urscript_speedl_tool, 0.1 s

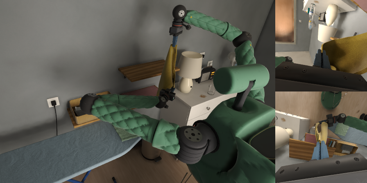R 270 365 1213, -1 100 0, -54 0 -84, 3. L 308 709 1187, 57 -5 82, -82 0 57, 3. Base. Camera 975, 2 53 85, 100 -4 0

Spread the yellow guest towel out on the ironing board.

speedl(in_tool([0.003, -0.004, 0.009, 0.00, 0.00, 0.50]), a=5) # right
rq_move(255) # right
speedl(in_tool([-0.012, 0.014, -0.022, 0.12, 0.07, 0.01]), a=5) # left
rq_move(255) # left
set_base([0.000, 0.000, 0.00])
